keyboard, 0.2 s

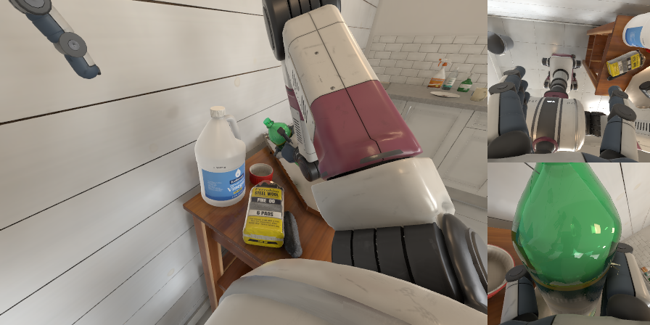R 147 319 644, -16 19 97, 66 -70 25, 33, tips 0 -26 142, 23 23 145, 0 24 145, -23 26 145. L -200 20 151, 0 100 0, 61 0 79, 126, tips 0 76 145, 23 -74 147, 0 -74 147, -23 -74 147. Camera 464, 0 54 84, 100 0 0

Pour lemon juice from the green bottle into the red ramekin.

R> d7 f10 w1 l4 x15
